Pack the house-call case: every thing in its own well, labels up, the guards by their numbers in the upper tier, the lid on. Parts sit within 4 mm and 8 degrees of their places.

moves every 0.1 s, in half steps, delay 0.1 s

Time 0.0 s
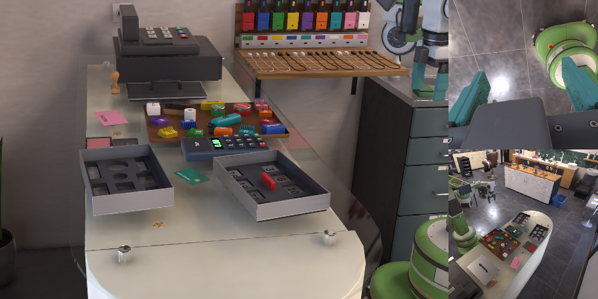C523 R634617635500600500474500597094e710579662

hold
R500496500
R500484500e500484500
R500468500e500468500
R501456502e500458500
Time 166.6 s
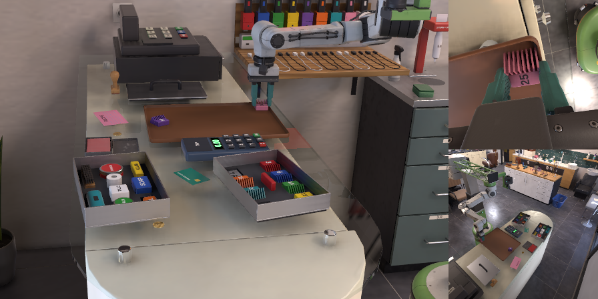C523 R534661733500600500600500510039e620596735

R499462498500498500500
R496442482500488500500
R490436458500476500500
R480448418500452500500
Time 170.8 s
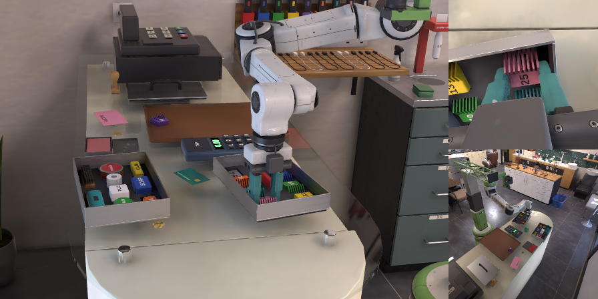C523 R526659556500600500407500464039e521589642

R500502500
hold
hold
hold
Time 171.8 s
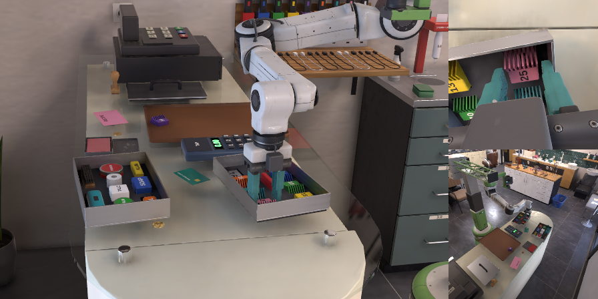C523 R526656556500600500407500464046e521586642

R494446521500514500500
R488466544500530500500
R472484585500560500500e502494586
R460494622500586500500e512502624
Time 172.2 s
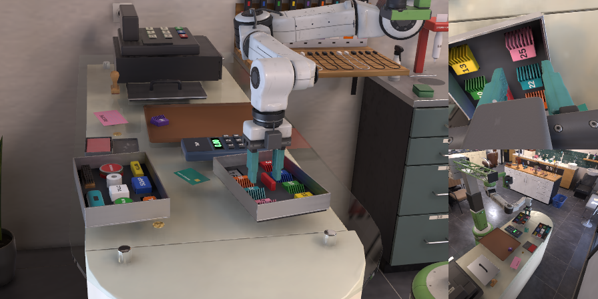C523 R524645561500600500403500474047e520582647

R455500640499598498500e523506638
R455502640499600498500
R453500641502602499500
R454500643502602499500
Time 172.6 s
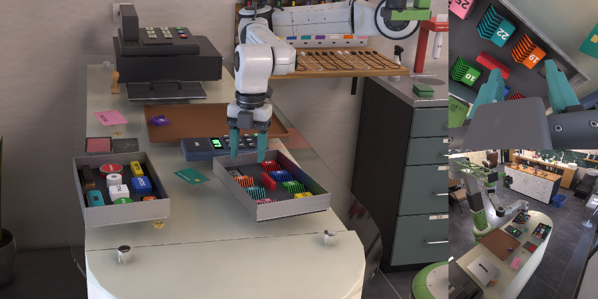C523 R515645588500600499408500540054e524583674

R456500642502600499500e560508613
R456500642500600500500e564502604
R453498641500600500500e568506594
R453498641500602500500e569510582
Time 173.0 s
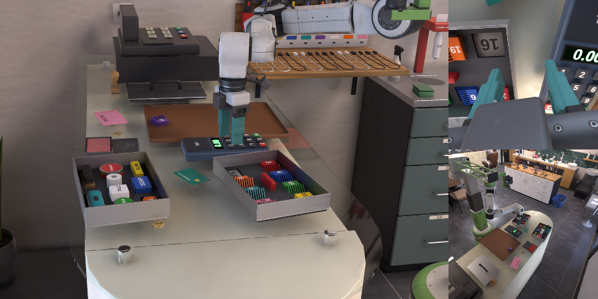C523 R506645618500600500459500591054e537585699

R453500641502602499500e565506569
R456500642502600499500e562506559
R453500641502600499500e558506550
R457500635500596500500e548504539
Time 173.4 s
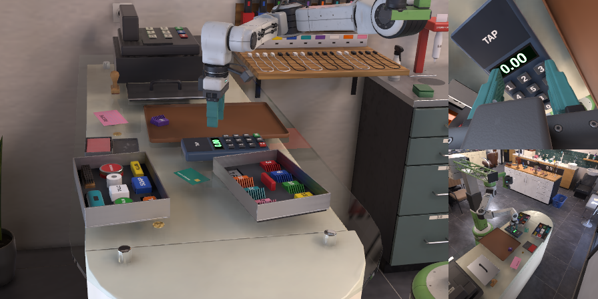C523 R496645648500600500532500595054e551587714

R468500603501572502500
R480498563501546502500
R489498528502522499500
hold
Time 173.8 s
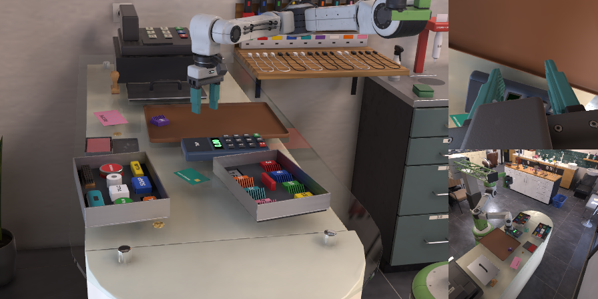C523 R489645670500600499577500564054e559588720

R500500500
R502500499501498502500
hold
hold
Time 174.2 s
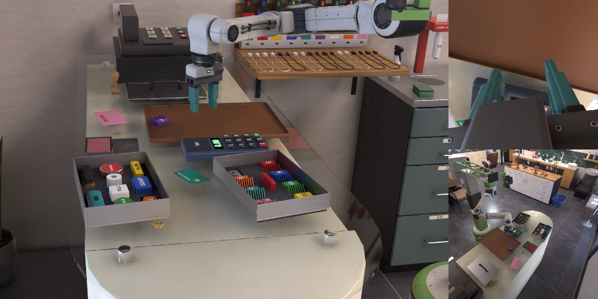C523 R488645672500600500579500562054e559588720

B502498500
B508494500
B515487500
B522481500
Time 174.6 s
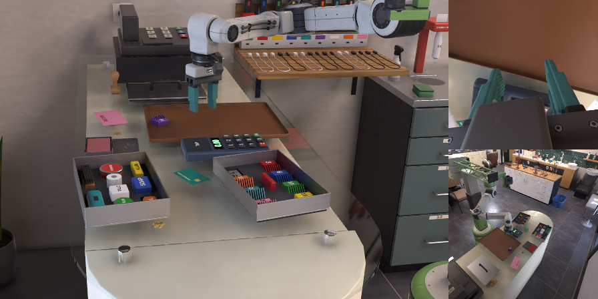C523 R487645672500600500578500562054e558588721

B528477500
B532474499
B533472499
B532473500
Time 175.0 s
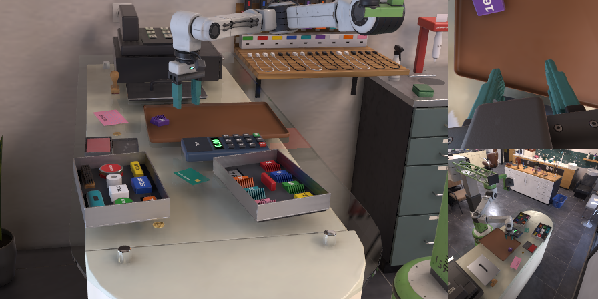C523 R473645680500600500578500562054e544588729

B529476500
B524480499
B518485499
B510491500
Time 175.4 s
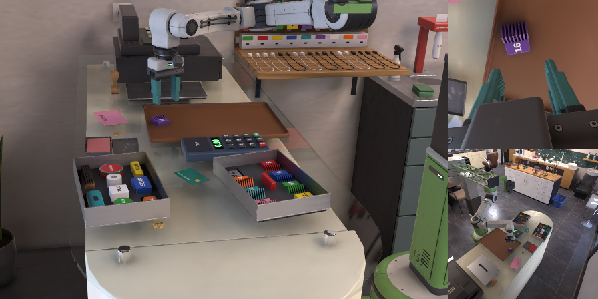C523 R458645689500600500578500562054e530588737

hold
hold
hold
hold
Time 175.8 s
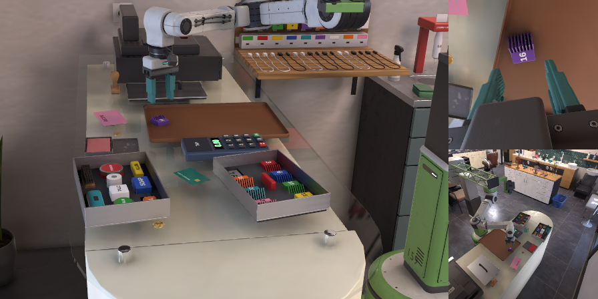C523 R456645690500600500578500562054e527588739

hold
hold
R498510501
R498522501
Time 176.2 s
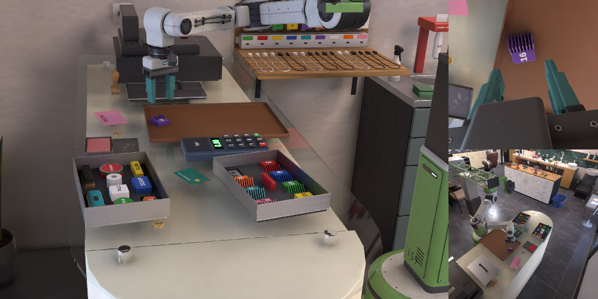C523 R456645690500600500578500562054e527588739

R498536501
R498546501
R500552500
R500550500
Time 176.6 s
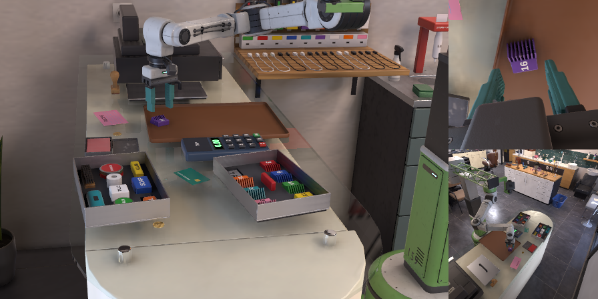C523 R455653691500600500578500562054e527592738

R500538500e503516496
R500524500500500500481e501508497
R500510500e500500500
R502504499e500500500
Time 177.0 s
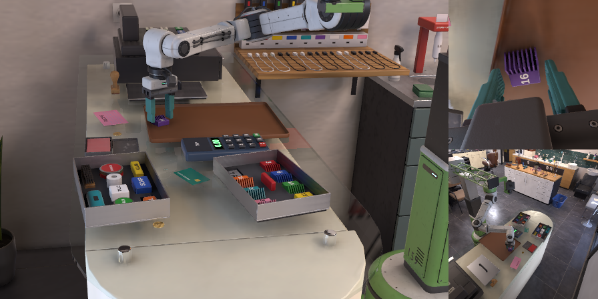C523 R455661691500600500578500562054e528596737

hold
hold
hold
hold
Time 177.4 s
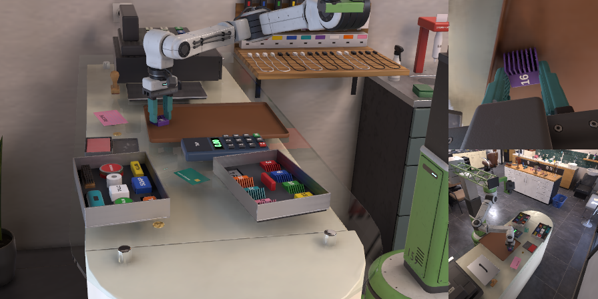C523 R455661691500600500578500562039e528596737

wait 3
R500482500
R501462497500498500500
R509442487500486500500
R520434468500470500500
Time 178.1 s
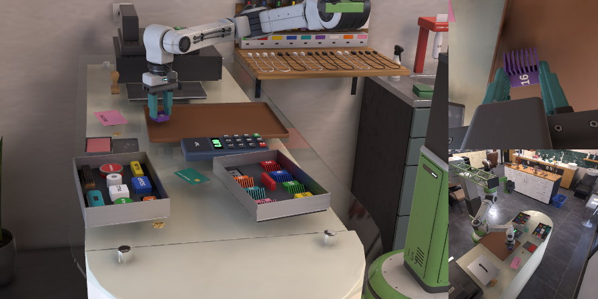C523 R456656690500600500577500563039e527594737

R541446433500440500500e487464502
R555468404500414500500e479470493
R564486390500400500500
R566496389499398498500
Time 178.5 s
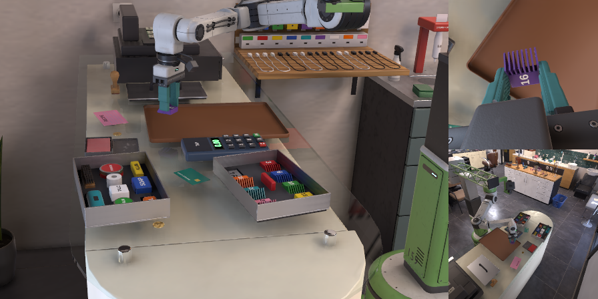C523 R464646674499600500538500592039e525588738

R568500389499400498500
R566500389500400500500e449488456
R566500389500400500500
R567500391499400498500
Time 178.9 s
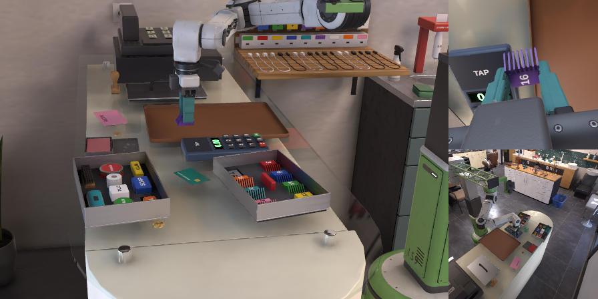C523 R479646651499600500466499594039e516586731

R566500389499400498500
R564500390500400500500e436490416
R564498390500400500500e437486408
R566498389500400500500e441490398
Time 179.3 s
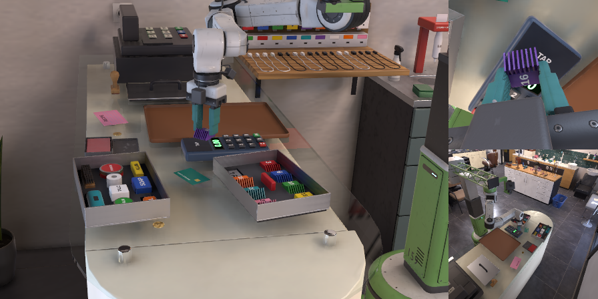C523 R492646628500600500411500546039e503584716

R566500389500400500500e446492391
R562500396499404498500e455490386
R548498421499426498500
R529500450498454501500
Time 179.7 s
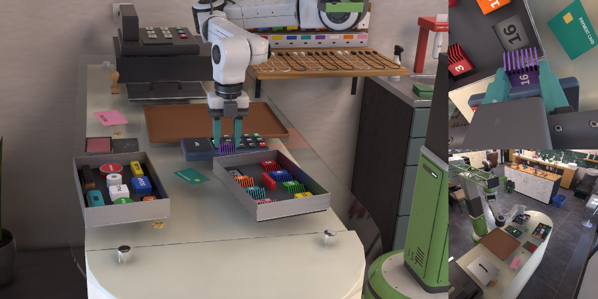C523 R506646605500600501403500477039e492582692

R514512478498478501500
R505524493
R500528500
R501526502
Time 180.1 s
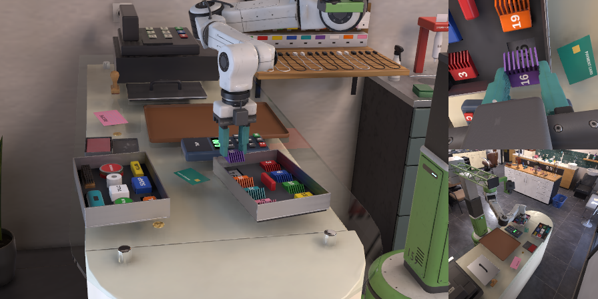C523 R508649601500600500407500463039e490583685

R500516500
R500506500
hold
hold
hold
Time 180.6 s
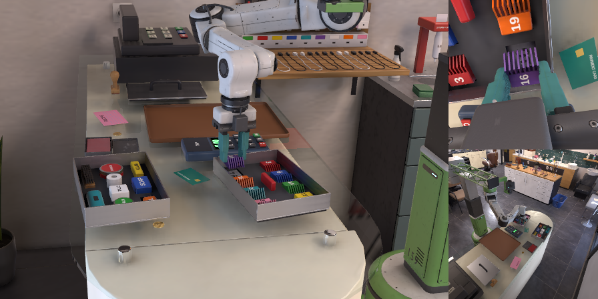C523 R508652601500600500407500463039e490586685

R500508500
R499518503
R499526503
R500528500
R500524500
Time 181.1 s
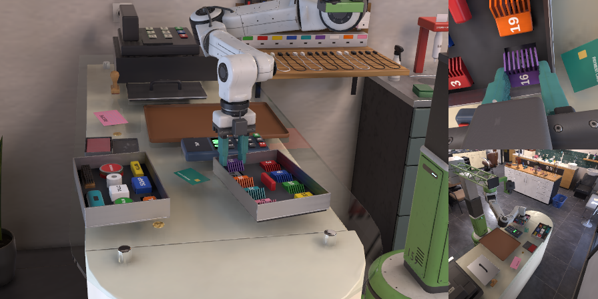C523 R508656601500600500407500464039e491588685

R500516500500500500510
R500508500500500500507
hold
hold
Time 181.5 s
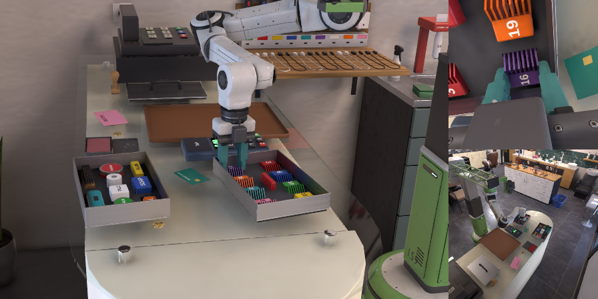C523 R508660601500600500407500463042e491590685

hold
hold
hold
hold
R500482500
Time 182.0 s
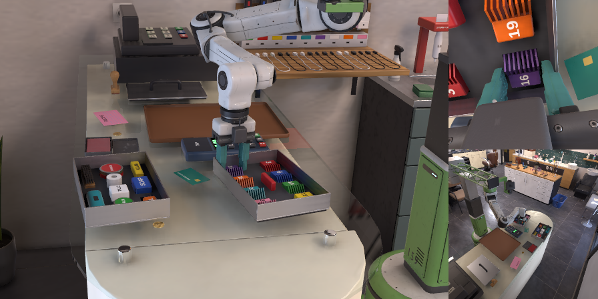C523 R508660601500600500407500463046e491591685

R500462500e494472501
R501446502e492462502
R504442498500500500480e492462497
R517462485
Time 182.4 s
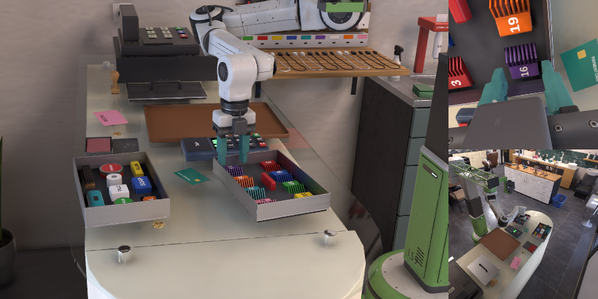C523 R508653601500600500407500464046e490586685

R538486468
R574498437
R598500414
R587500424
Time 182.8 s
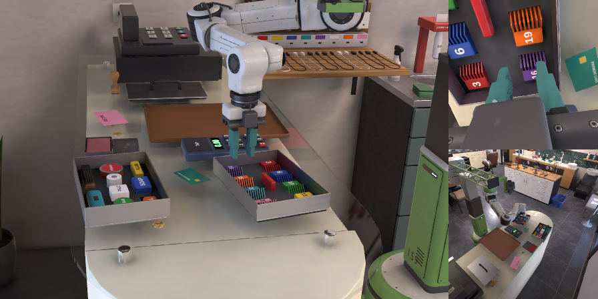C523 R516648594500600500407500464029e488585675

R555500453
R525498479
hold
hold
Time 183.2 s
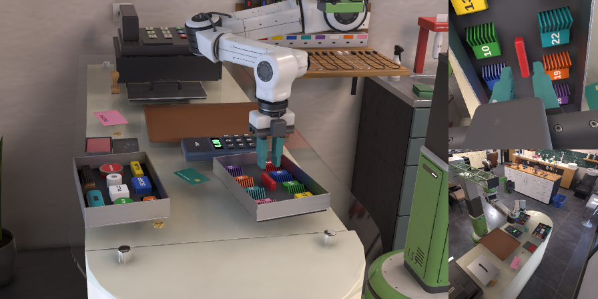C523 R529648583500600500407500464026e489587658

hold
hold
R500516500
R500532500e503512501
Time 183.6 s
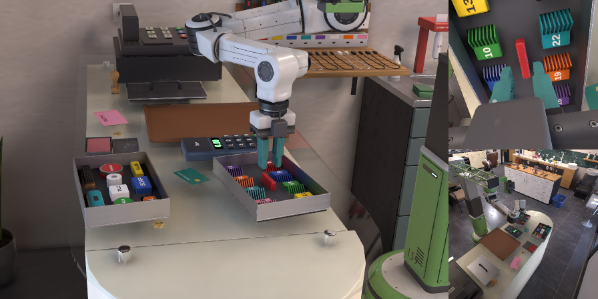C523 R529648583500600500407500464026e489588658

R500544500
R500546500
R501540502
R501526502500500500474
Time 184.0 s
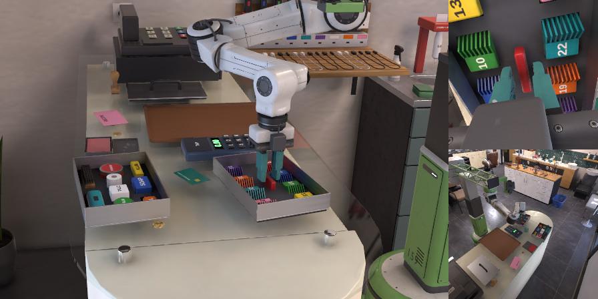C523 R530658583500600500407500463026e490592659

R500512500
hold
R500500500
hold
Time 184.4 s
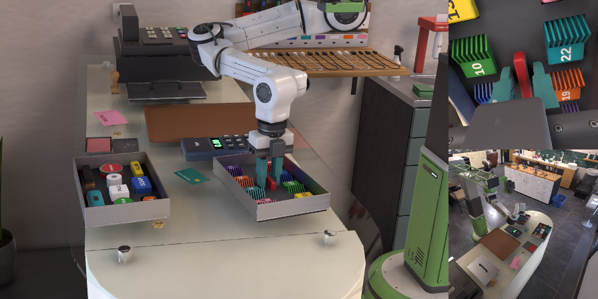C523 R529660583500600500407500464024e490594659

hold
hold
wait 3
R500486500
R500472500
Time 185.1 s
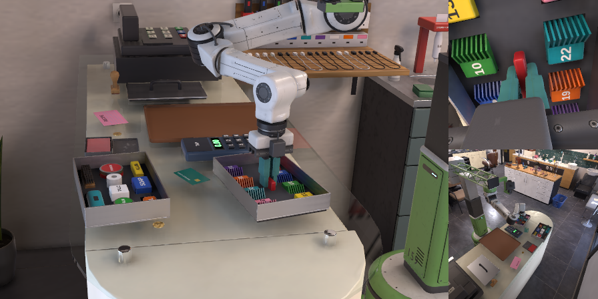C523 R529660583500600500407500464012e490594659

R500454500
R500440500500502500500
R490430498500510500500
R479432497500522500500e491460504
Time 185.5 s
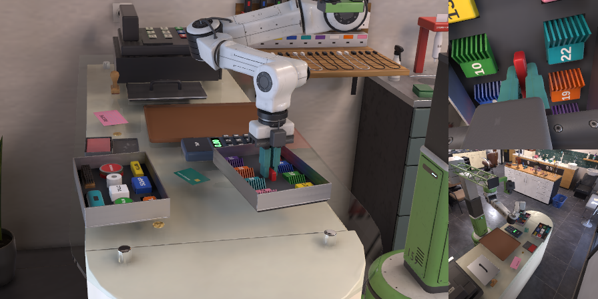C523 R529652583500600500407500464012e489590659

R457456494500544500500e494474514
R440482492500562500500e498494519
R431496492500572500500e500506522
R429496492498574501500e501506520
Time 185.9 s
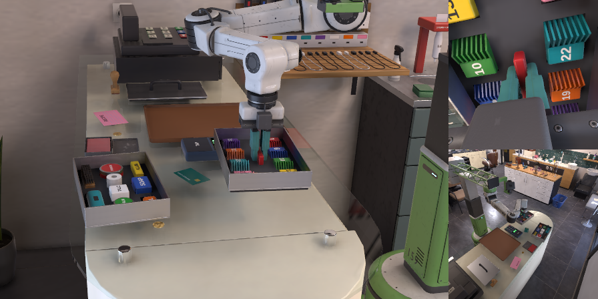C523 R521643582500600500400500493012e488585661

R429496492500574500500e501506515
R431496492500572500500e501506511
R430496490500572500500e501504502
R431496492501572502500e501504502
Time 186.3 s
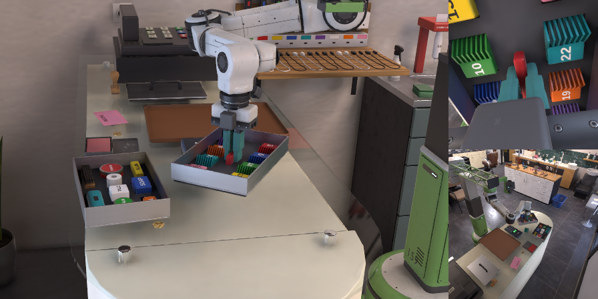C523 R506643580501600500412501547012e488587664

R431496492500574500500e501504497
R431496492498574501500e501504497
R431496492498572501500e500502491
R431494492501572502500e501502488
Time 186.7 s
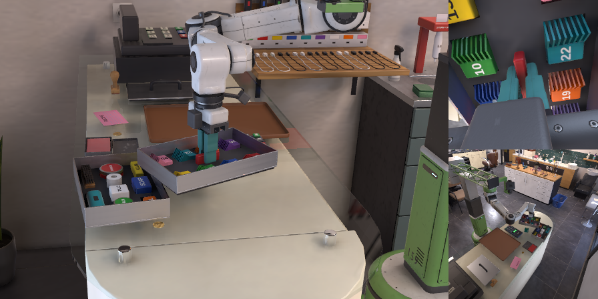C523 R491644578501600500449500586012e489588664

R431496492500572500500e500500487
R429496492500572500500e500500482
R429496492500572500500e501500484
R431494492501572502500e502502477
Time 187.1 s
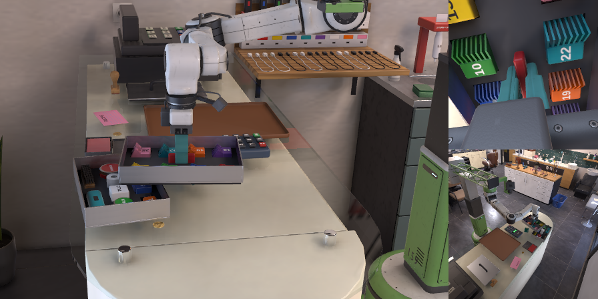C523 R476644576501600500501500600012e489589661

R431494492501574502500e501496475
R431496492500574500500e502494472
R430496490498572501500e502494468
R431496492499572503500e503494465
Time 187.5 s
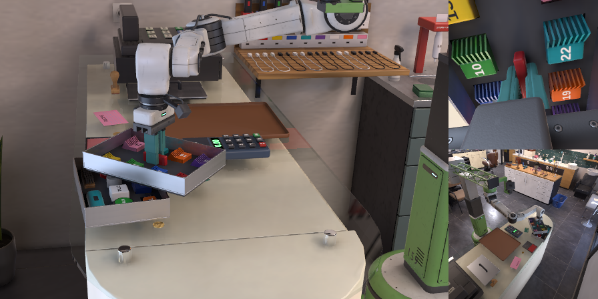C523 R461644574501600500554499584012e489589656

R431494492501572502500e505490460
R433494491500570500500e506488454
R450494493500552500500e506490462
R469496495501532502500e505492475
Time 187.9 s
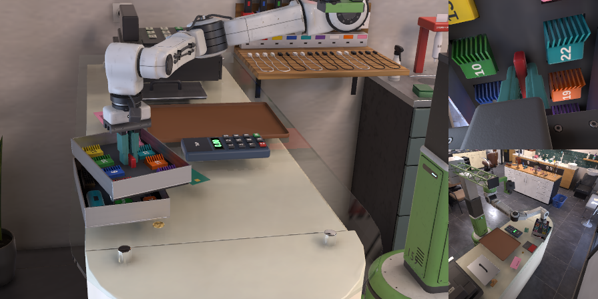C523 R447644572501600500589499545012e490587647

R486498498499514503500e502498490
R497502499e500502500
R501502502500500500500e500502500
Re499498498
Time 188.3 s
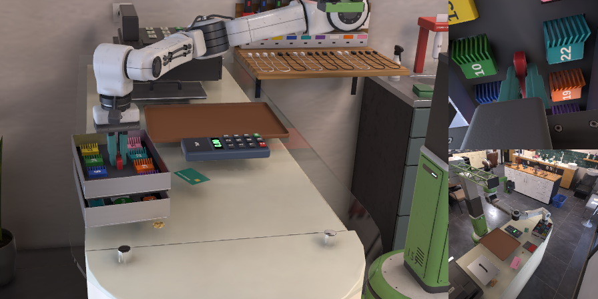C523 R442644572500600500595500531012e491587643

hold
hold
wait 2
R500496500
R500500500
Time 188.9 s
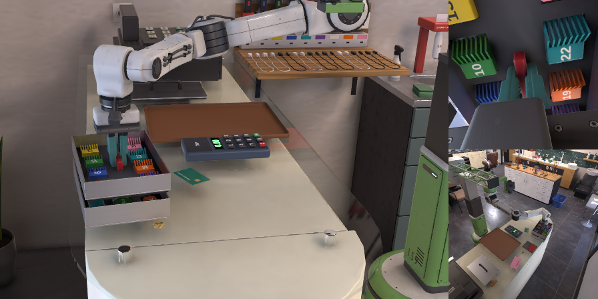C523 R443645572500600500595500531012e491587643

R502504499
R502506499
R500506500
R500506500
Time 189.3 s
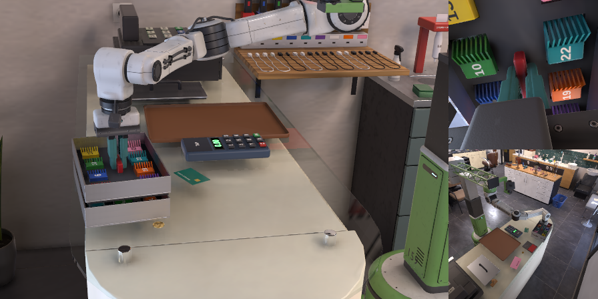C523 R443647572500600500595500531012e491588643

R501506502
R501504502
R501504502
R503508501
